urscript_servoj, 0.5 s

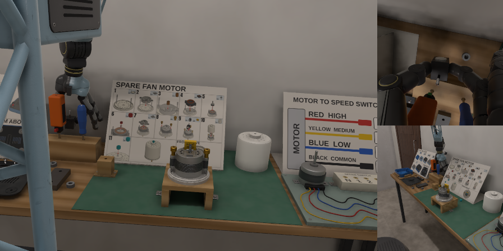R joints 4 76 29 79 -49 24 125, 835 235 903, 17 18 -97, 21 -97 -14, 26, tips 0 -26 175, 30 102 174, 0 23 178, -30 95 176. Torso joints 796. Base. Camera -286 -278 1285, 95 6 -32, 9 -99 6
servoj([0.0692, 1.3288, 0.5026, 1.3797, -0.8622, 0.4102, 2.1750])
rq_move(212)
set_thumb([0.000, -0.026, 0.175])
set_index([0.030, 0.102, 0.174])
set_middle([0.000, 0.023, 0.178])
set_ring([-0.030, 0.095, 0.176])
set_torso([0.796])
set_base([0.000, 0.000, 0.0000])

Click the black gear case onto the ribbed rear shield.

servoj([0.0538, 1.2545, 0.4700, 1.4526, -0.8633, 0.3663, 2.2083])
rq_move(236)
set_thumb([0.000, -0.005, 0.166])
set_index([0.030, 0.108, 0.170])
set_middle([0.000, -0.012, 0.162])
